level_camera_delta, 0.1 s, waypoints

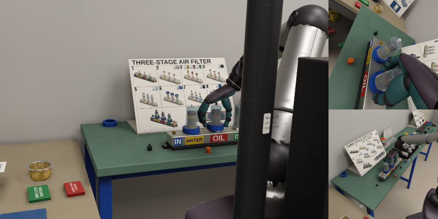R 181 335 1211, 1 100 1, -100 1 1, 57, tips 15 11 124, 21 81 125, 4 83 125, -12 83 121, -28 84 109. Base. Camera 409, 0 23 97, 100 -2 0

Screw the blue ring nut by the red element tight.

R503502500498472501495t500503500i500498500m500498500r500498500l500498500 B501499500
